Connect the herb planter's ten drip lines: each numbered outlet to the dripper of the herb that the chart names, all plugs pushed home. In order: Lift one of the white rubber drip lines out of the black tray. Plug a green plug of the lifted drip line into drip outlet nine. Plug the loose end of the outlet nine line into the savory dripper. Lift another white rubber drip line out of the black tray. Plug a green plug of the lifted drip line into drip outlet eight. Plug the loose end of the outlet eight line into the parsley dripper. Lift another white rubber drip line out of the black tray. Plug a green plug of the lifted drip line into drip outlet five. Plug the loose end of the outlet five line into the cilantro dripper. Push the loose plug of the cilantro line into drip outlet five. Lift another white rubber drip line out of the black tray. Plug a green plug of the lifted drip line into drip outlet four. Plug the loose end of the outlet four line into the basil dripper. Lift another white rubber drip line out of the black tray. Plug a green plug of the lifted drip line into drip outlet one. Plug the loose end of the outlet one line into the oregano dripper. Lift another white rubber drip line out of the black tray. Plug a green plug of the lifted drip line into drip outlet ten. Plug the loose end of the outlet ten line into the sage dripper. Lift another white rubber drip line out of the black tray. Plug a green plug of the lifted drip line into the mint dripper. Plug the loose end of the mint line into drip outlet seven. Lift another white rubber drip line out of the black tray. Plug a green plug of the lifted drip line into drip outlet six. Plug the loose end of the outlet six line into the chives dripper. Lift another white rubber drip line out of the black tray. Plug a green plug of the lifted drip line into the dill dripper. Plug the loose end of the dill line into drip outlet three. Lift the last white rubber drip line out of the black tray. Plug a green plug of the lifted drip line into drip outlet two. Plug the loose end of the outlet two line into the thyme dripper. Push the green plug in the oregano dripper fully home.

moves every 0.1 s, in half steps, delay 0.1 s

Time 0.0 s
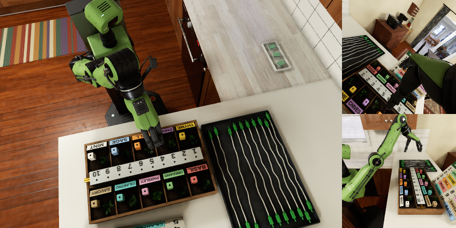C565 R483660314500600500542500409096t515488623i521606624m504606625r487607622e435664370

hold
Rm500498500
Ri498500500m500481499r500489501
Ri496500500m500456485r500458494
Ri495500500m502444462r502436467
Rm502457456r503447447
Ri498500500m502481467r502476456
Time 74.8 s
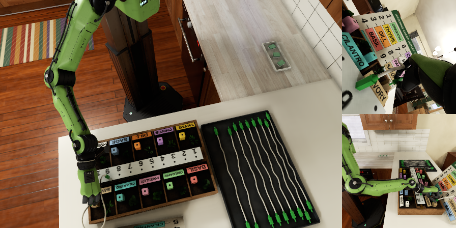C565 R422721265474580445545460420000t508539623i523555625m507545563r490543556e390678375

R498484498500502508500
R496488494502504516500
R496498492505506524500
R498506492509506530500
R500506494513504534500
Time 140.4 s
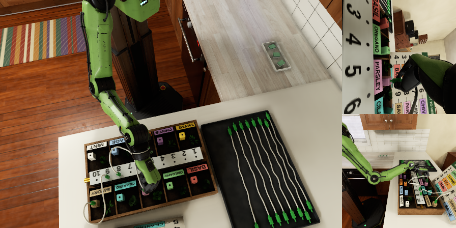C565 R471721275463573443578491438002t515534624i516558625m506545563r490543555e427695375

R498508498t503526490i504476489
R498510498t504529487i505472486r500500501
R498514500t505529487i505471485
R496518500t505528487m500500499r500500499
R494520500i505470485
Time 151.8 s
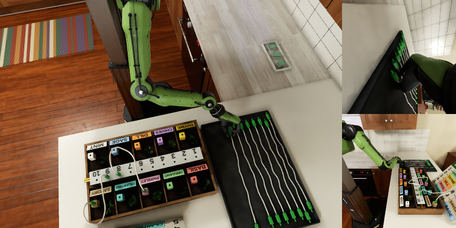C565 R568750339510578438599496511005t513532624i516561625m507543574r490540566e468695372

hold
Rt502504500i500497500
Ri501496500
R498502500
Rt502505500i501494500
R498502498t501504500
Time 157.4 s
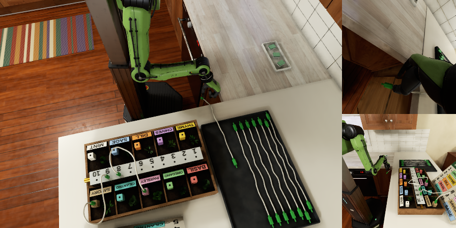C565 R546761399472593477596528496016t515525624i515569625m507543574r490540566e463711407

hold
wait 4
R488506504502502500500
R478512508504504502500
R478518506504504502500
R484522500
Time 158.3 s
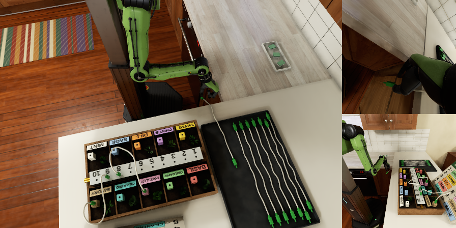C565 R543763401471593479596529495016t515525624i515569625m507543574r490540566e461711408

R488524498
R492520496
R498512498
R500504498
hold
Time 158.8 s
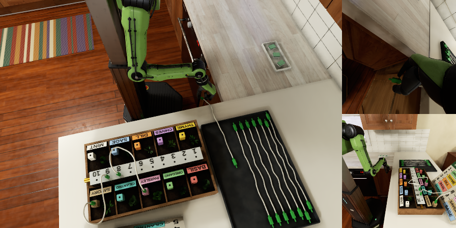C565 R541768400470593480596529495016t515525624i515569625m507543574r490540566e459711408

R500498500
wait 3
Rt500505500i500497500
R500498500
Ri500497500
Rt500504500i500496500
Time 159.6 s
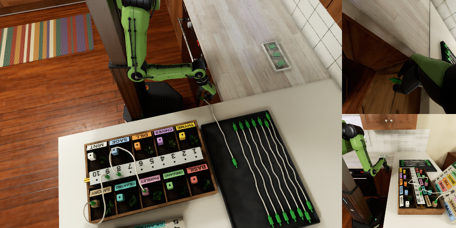C565 R541767400471593479596529495011t515529624i516566625m507543574r490540566e459711407

Rt500504500
Ri500496500
Rt500504500i500496500
Rt500504500i500496500
Ri500496500
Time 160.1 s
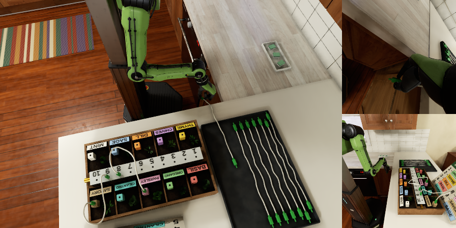C565 R541767400471593479596529495003t515534624i516561625m507543574r490540566e459711407

R502496500500502500500t499500500i500499500
R504472500t500506498i501494498m500500499r500500499
R506444498496500500500t501512496i502488496m500500497r500500497
R506420498496500500500t502518493i503483493
R504404500494500498500m500500497r500500497
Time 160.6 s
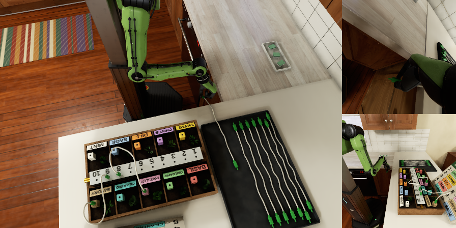C565 R541760400470593478596529494000t515536624i516559625m507543573r490540564e460711406

R506400502494496492500t502518494i503483494m500500497r500500497
R512402504494492484500t502517494m500500497
R524422505493486476500m500500497r500500497
R534442507493482472500i503483493m500500497r500501497
R538458509495482470500
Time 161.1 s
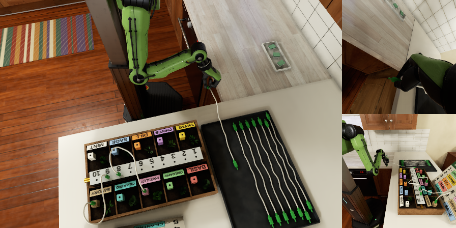C565 R546736400486595471599515500000t515537624i516559625m507544568r490540560e461710402

R540464511495482468500m500500497r500501497
R538466511495482466500
R536462513495482466500m500500497r500501498
R532458515495482468500
R532456517493482468500
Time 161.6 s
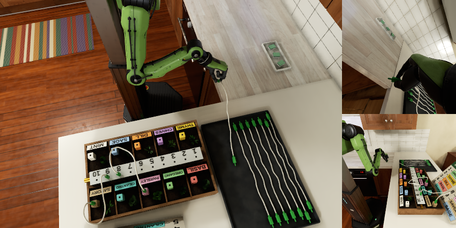C565 R557726403518593467598486516000t515537624i517559625m507544564r490542556e458709401

R530454519493482466500m500501499r500501499
R528452521495484466500
R526448521495484464500
R525446523497486464500
R521444524497486464500
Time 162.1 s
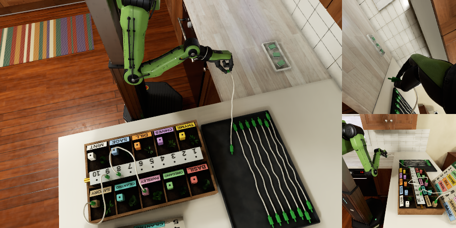C565 R566712408550580467586459532000t515537624i517559625m507545563r490543555e455709402

R521440526497488464500
R519438526497490464500t503517494
R517436526497492464500
R513436524499492462500
R510434522499494462500
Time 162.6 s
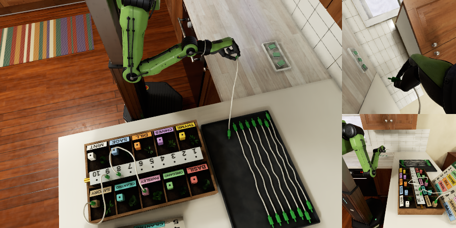C565 R572695415576558471565436540000t516537624i517559625m507545563r490543555e453710407

R506432520499496462500
R504430518499498462500
R500432516501500462500
R496432514501502462500
R492434510501502462500
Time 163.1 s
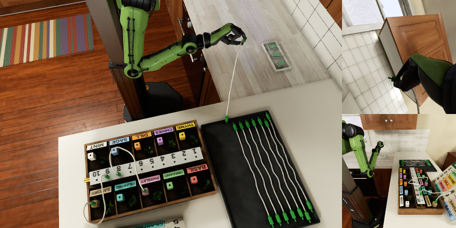C565 R574676420592529473538418542000t517536624i517559625m507545563r490543555e454711416

R486436508499504462500
R476442505499506462500
R464456503501508466500
R450500503
R440544503500502498500
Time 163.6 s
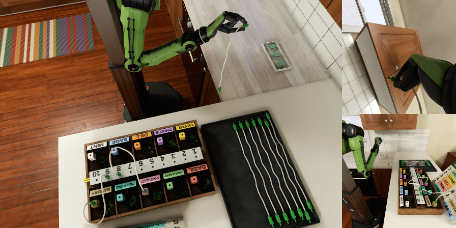C565 R568661421595499468513409541000t517536624i517559625m507545563r490543555e449711425

R440574501500500514500
R446586501501496526500
R452588503501494530500
R452582503501494530500
R456568503501496526500
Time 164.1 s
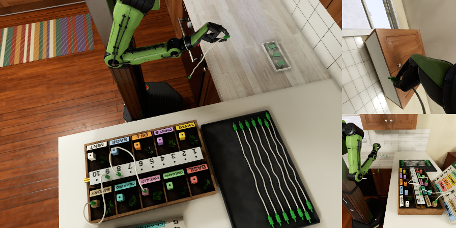C565 R553682422594515470527413541000t517536624i517559625m507545563r490543555e427701423

R462550503500498520500
R478528501500498512500
R494510500
R502502500
hold
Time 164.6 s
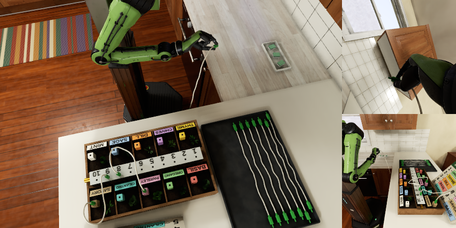C565 R546691423592527472537416541000t517536624i517559625m507545563r490543555e420697421

hold
hold
hold
hold
hold
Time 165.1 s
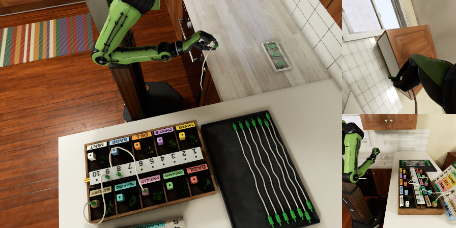C565 R547691423592527472537416541000t517536624i517559625m507545563r490543555e420697421

hold
hold
hold
hold
hold
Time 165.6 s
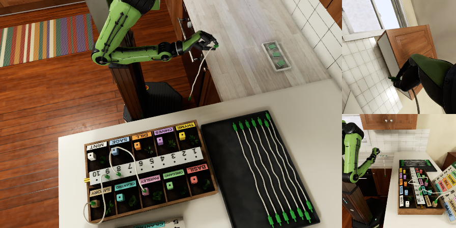C565 R547691423592527472537416541000t517536624i517559625m507545563r490543555e421697421

hold
hold
hold
hold
hold
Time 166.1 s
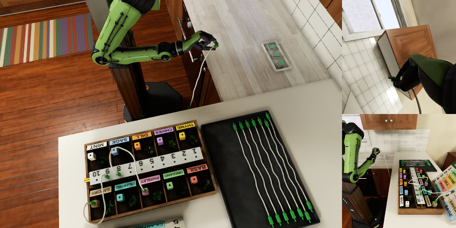C565 R547691422592527472537416541000t517536624i517559625m507545563r490543555e421697421

hold
hold
hold
hold
hold
